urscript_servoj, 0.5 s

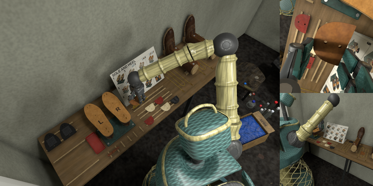R joints 137 14 59 115 -54 -65 -37, 565 86 225, 5 -7 -100, 90 44 1, 56. Torso joints 613. Base. Camera -57 279 1299, 51 -17 -84, -35 -94 -3
servoj([2.3919, 0.2389, 1.0355, 1.9992, -0.9405, -1.1382, -0.6391])
rq_move(127)
set_torso([0.613])
set_base([0.000, 0.000, 0.0000])

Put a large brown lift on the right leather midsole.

servoj([2.4102, 0.0704, 1.1143, 1.9707, -0.8561, -1.0923, -0.4385])
rq_move(147)
set_base([0.000, 0.000, 0.0004])
